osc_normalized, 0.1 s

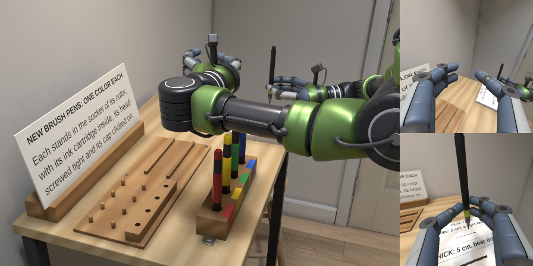R 386 -382 111, 97 -26 -1, -26 -97 0, 7, tips 0 -13 145, 12 12 146, -12 12 146. L 479 -98 270, 42 -91 0, -91 -42 0, 30, tips 0 24 145, 12 -23 147, -12 -23 147. Base. Camera 194 777 585, 29 -83 -47, -94 -33 1

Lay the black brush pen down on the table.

[0.119, 0.033, 0.018, 0.054, 0.041, -0.047, 1.00, 0.000, -0.007, 0.001, 0.000, 0.006, 0.000, 0.000, 0.006, 0.000, 0.000, 0.000, 0.000, 0.000, 0.000, 0.000, 0.53, 0.000, 0.000, 0.000, 0.000, 0.000, 0.000, 0.000, 0.000, 0.000, 0.000, 0.000, 0.000]
